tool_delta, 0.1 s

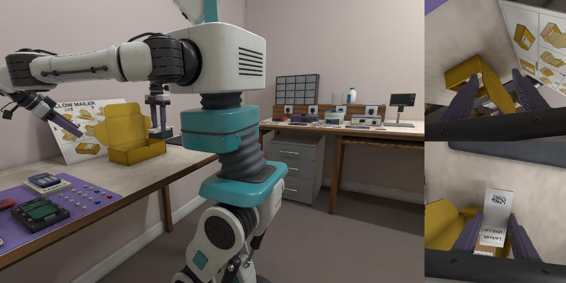R -272 181 1075, -3 100 3, 83 4 -55, 47. L -560 143 876, 39 71 59, -64 -24 73, 64. Base. Camera 300, -1 23 97, 100 4 0

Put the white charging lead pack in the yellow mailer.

R442492503501499500493 L500500500500500500500
